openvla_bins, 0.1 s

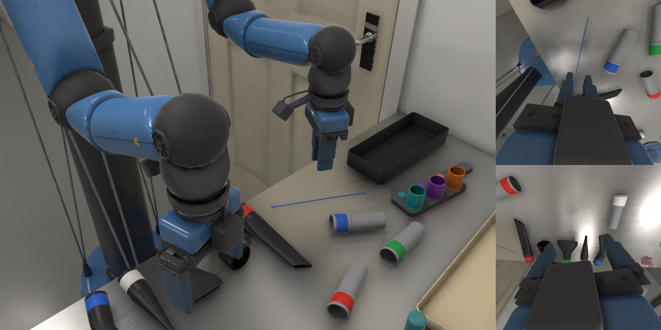R -51 140 623, 2 78 62, -57 52 -64, 94. L 141 -12 917, 2 78 63, 21 61 -77, 22. Base. Camera 672, -2 -78 -62

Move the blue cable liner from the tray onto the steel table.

done
